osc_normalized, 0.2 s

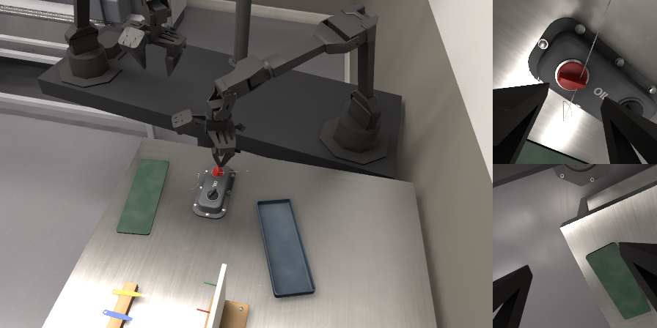R 287 -62 1084, 2 -6 -100, 2 100 -6, 66. L 385 146 938, 7 -4 -100, 85 53 4, 40. Camera 1008 387 1634, -66 -18 -73, -32 94 6

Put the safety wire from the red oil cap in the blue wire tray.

[0.000, 0.000, 0.000, 0.000, 0.000, 0.000, -1.00, 0.035, -0.017, -0.054, -0.002, -0.009, -0.062, -0.12]
